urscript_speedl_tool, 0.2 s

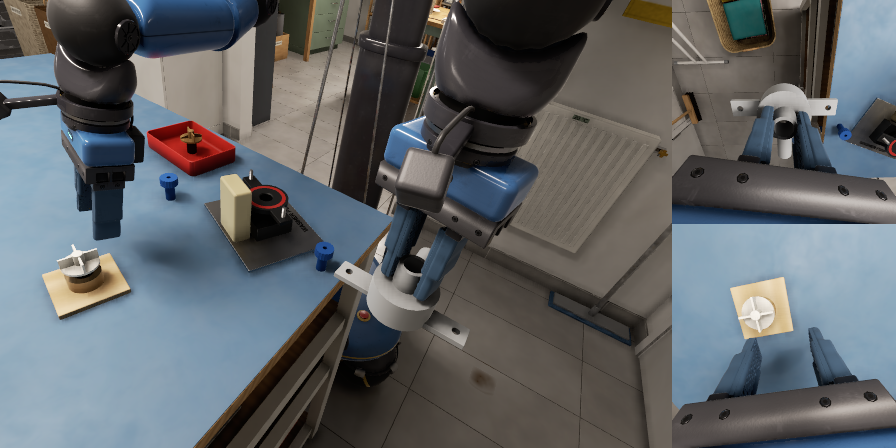R -247 333 383, -13 98 -11, -66 0 75, 55. L 108 222 237, 0 100 0, -73 0 68, 25. Base. Camera 418, 11 61 79, 98 -17 0

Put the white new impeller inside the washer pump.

speedl(in_tool([0.000, 0.000, 0.000, 0.00, 0.00, 0.00]), a=5) # right
rq_move(106) # right
speedl(in_tool([0.000, 0.000, 0.000, 0.00, 0.00, 0.00]), a=5) # left
rq_move(213) # left
set_base([0.002, 0.001, 0.00])
